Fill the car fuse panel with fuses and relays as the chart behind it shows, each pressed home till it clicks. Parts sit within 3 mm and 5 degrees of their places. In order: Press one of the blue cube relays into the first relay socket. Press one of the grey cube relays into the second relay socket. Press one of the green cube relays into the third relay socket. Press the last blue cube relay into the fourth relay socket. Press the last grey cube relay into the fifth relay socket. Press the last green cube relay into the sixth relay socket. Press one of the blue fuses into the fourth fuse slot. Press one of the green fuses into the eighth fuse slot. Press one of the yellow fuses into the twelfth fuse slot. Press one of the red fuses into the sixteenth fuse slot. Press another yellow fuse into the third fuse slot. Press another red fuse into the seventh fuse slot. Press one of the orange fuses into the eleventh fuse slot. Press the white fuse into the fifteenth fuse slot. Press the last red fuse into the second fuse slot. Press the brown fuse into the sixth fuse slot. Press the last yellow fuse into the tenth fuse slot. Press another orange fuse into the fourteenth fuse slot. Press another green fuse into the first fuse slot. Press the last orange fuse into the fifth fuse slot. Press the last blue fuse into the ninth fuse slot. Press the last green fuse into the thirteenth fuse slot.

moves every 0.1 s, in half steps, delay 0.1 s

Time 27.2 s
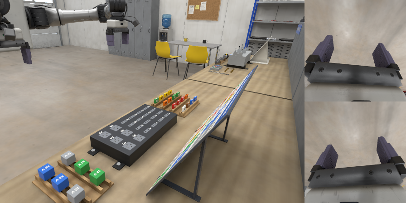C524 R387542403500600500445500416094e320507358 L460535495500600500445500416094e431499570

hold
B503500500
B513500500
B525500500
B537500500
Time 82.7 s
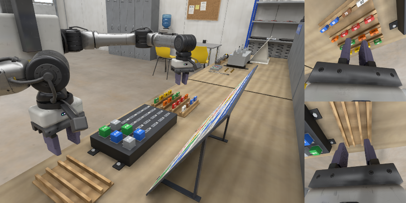C524 R451574340500600501445501416040e373537318 L540574462499600500402499480022e491531527

L542526508501538498500
L538528507499538497500
L535530508498538499500
L533530507500536500500
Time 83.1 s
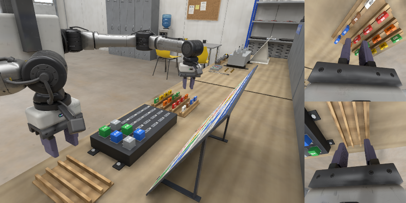C524 R451574340500600500445500416040e373537318 L549580464500600500400500509022e492533522

L526532504500538500500e506508480
R501500498 L517532504500538500500e500510488
L511528502501536498500e501512491
L506526502501536498500e502506494
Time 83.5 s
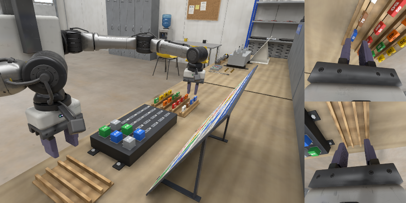C524 R451574340500600500445500416040e373536318 L554586465499600500407500536022e493536519

L502522501500530500500
L500510500500520500500
L500506500500510500500
hold
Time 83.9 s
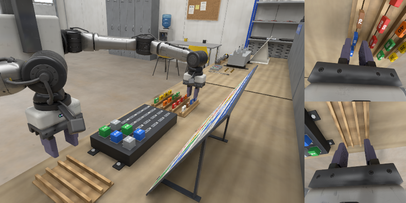C524 R451574340500600500445500416040e373537318 L554590465500600500416500554022e493537518

hold
L500500500500500500500
L500502500
L500512500
L500524500500502500500
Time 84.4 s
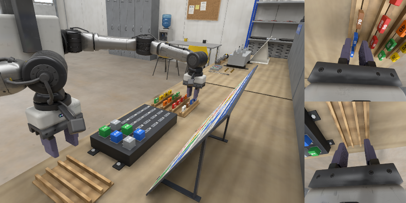C524 R451574340500600500445500416040e373537318 L554591465500600500416500554022e493537518

L499536502
L499538502
L500524500
L503508499
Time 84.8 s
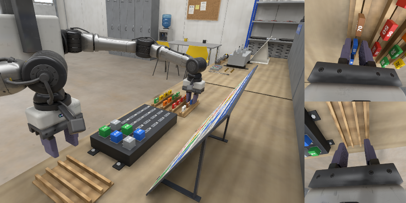C524 R451574340500600500445500416040e373537318 L554598465500600500416500555022e493541518

hold
L500500500
L498500499500500500478
hold
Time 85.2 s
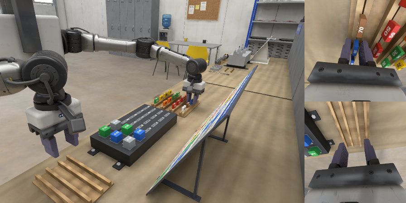C524 R451574340500600500445500416040e373537318 L554598465500600500416500555022e493541518

hold
hold
hold
hold
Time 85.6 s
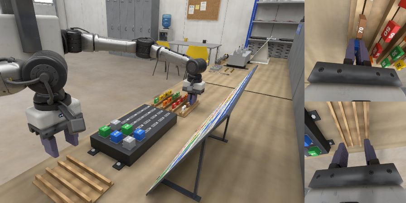C524 R451574340500600500445500416040e373537318 L554598465500600500416500555008e493541518

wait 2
L500474500
L497450498
L484434480
L467432458
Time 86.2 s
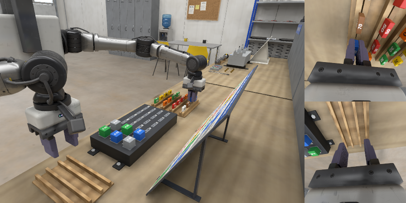C524 R451574340500600500445500416040e373537318 L554591464500600500416500555008e493537519

L453448432e504470483
L441470418
L435486412
L433494412
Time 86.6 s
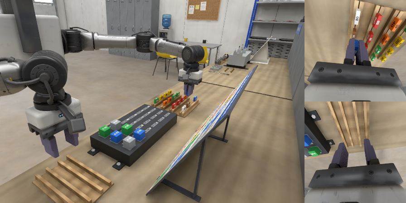C524 R451574340500600500445500416040e373537318 L543582449500600500416500555008e494533514

L433498412
L435500412e503494450
L435500412
L435500412
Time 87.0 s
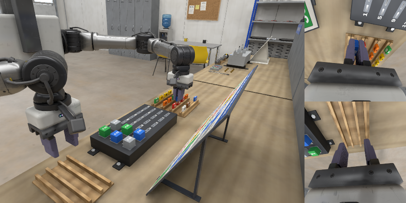C524 R451574340500600500445500416040e373537318 L529581430500600500416500555008e495533503

L435502412
L435500412498498499500
L434500411e491498433
L434504413e488496426
